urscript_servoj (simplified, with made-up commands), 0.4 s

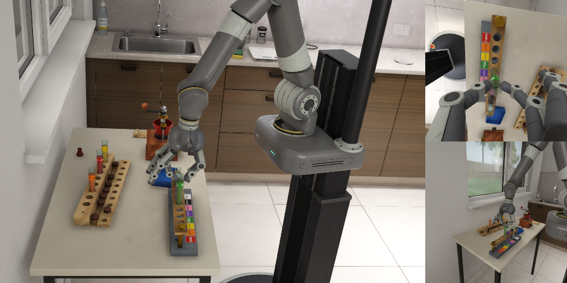R joints -10 16 -6 136 -5 29 4, 442 19 199, 6 -1 -100, 98 -18 7, 17, tips 0 -22 175, 30 94 176, 0 18 178, -30 97 175. Torso joints 873. Base. Camera 887 1380 1059, -33 -83 -45, -94 33 9
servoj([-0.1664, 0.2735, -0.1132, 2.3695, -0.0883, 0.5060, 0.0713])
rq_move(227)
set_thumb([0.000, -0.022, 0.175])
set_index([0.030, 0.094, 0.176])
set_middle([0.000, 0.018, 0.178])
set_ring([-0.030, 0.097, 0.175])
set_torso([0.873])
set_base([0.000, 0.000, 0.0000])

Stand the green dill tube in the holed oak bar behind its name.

servoj([-0.1453, 0.3833, -0.0910, 2.3773, -0.0270, 0.3670, 0.0856])
rq_move(251)
set_thumb([0.000, -0.017, 0.174])
set_index([0.030, 0.096, 0.175])
set_middle([0.000, 0.010, 0.174])
set_ring([-0.030, 0.096, 0.175])
set_base([0.000, 0.000, 0.0001])
